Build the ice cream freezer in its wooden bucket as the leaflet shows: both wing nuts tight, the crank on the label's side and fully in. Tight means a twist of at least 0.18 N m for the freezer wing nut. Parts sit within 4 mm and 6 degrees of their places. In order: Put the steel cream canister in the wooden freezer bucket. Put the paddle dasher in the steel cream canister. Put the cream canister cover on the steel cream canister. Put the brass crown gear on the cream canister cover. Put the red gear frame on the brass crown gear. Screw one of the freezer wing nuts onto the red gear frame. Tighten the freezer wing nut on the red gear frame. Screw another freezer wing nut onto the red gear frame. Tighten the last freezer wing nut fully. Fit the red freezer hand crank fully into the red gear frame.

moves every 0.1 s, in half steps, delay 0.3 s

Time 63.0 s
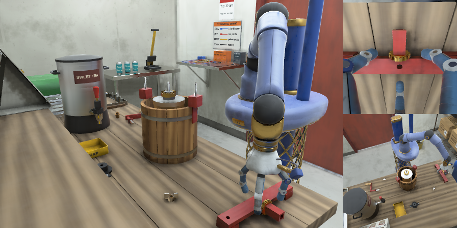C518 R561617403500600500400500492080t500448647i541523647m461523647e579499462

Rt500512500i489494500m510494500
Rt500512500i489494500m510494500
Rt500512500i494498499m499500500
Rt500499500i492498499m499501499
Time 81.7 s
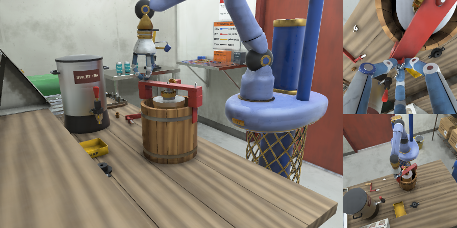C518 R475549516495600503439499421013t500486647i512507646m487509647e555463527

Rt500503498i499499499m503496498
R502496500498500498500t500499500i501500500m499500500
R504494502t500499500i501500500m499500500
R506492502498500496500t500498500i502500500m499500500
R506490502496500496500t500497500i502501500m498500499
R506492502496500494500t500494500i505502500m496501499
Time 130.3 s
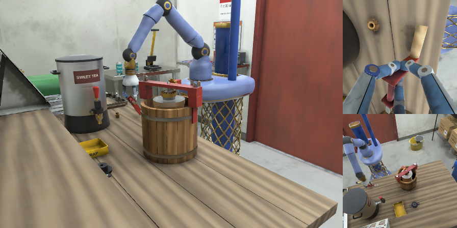C518 R450596601496600501600504495003t500494645i504503645m484507647e497472631

R589458440500526510500
R587460442500528512500
R589460440500528514500
R589458440500528514500
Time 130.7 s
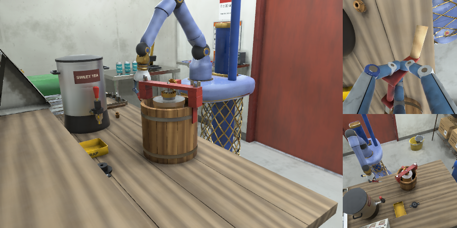C518 R465588591489599501597511479003t500494645i504503645m484507647e514464626

R587460438502528514500
R587460438502530516500e567496478
R589460438504530518500
R589460440504530516500
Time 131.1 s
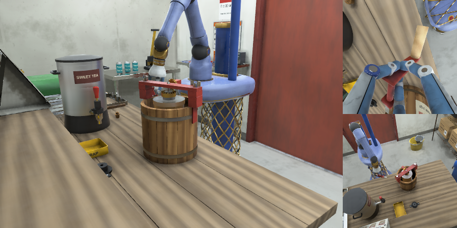C518 R483580578479598503589521460003t500494645i504503645m484507647e530460622

R587460440504530516500
R587460438506530516500
R590462436508530518500
R590462436510530518500
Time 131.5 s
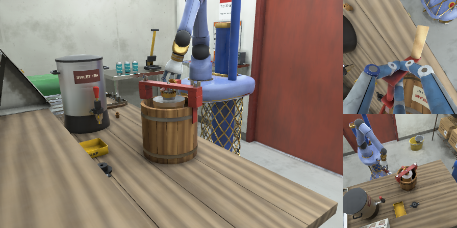C518 R501572565468594511575532443003t500494645i504503645m484507647e542461617

R585464438510530516500
R575466442508528514500
R559472445508524512500
R527484461506514508500
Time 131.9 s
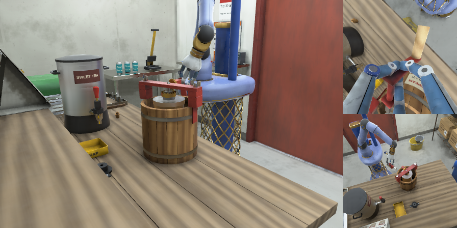C518 R519564552460588524556544430003t500494645i504503645m484507647e551468606

R499494474
R488498488
R494498496
hold
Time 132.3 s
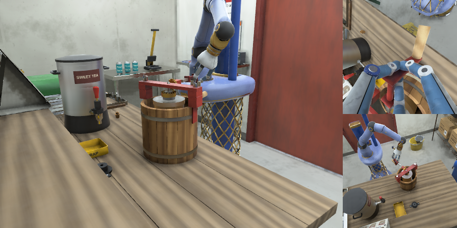C518 R529559543457584534542552425003t500494645i504503645m484507647e554476597

hold
R498498494500500504500
R498500486502502510500
R496500482502502510500
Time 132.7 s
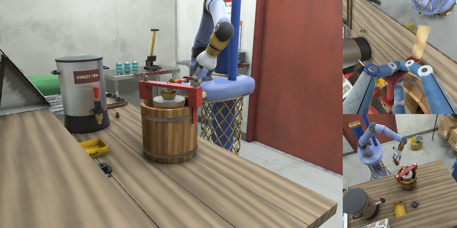C518 R528559541457584534543551426003t500494645i504503645m484507647e554476596

R494500482502502508500
R492498488
R492500490
R494498492
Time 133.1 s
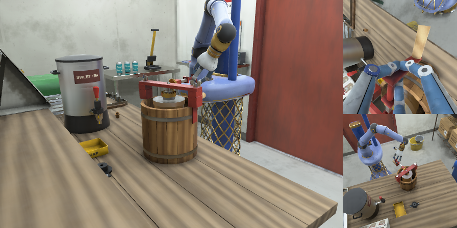C518 R527560539453581535539554426003t500494645i504503645m484507647e555480593

R494498492
hold
R498498498500500502500
hold
